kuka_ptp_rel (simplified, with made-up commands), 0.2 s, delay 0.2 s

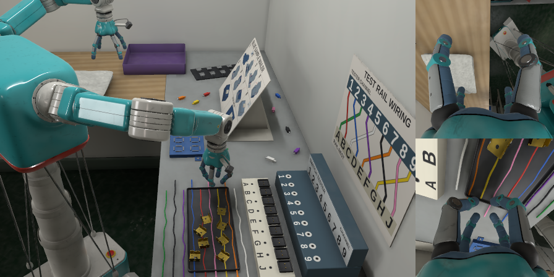R joints 53 104 -79 105 99 -60 -102, 333 -562 56, 0 0 -100, -39 92 0, 32, tips 0 -23 123, 22 0 123, 0 22 123, -22 0 123. L joints 101 43 -68 99 -72 97 -11, 410 87 276, 0 0 -100, 0 -100 0, 126, tips 0 73 123, 73 0 123, 0 -73 123, -73 0 123. Torso joints 492. Base. Camera -362 -1168 870, 60 55 -58, 69 -73 2

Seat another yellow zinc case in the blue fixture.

R: PTP_REL {A1 -2.32, A2 1.50, A3 -1.81, A4 -2.97, A5 3.47, A6 2.73, A7 -11.56}
R: GRIP(31.2)
L: PTP_REL {A1 0.00, A2 -0.03, A3 -0.02, A4 -0.07, A5 -0.01, A6 0.01, A7 -0.04}
